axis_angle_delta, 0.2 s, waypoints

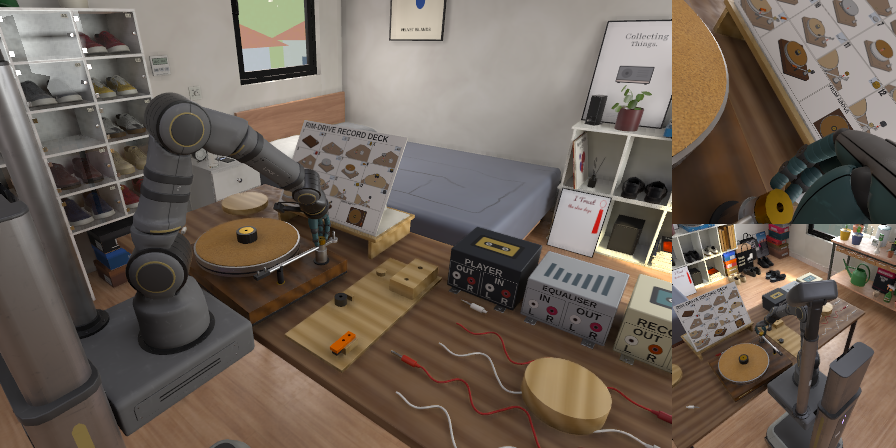R 471 -13 904, -1 -1 -100, 91 40 -1, 29, tips 13 19 104, 18 61 105, 3 60 105. Base. Camera -203 -683 1417, 66 60 -44, 66 -75 -2

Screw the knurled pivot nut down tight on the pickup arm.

rotation: 0.01 -0.01 1.00 32.5; gripper: 2.9; thumb: 0.0 0.0 0.0; index: 0.0 0.0 0.0; middle: 0.0 -0.2 0.0
base: 0.0 0.0 0.0
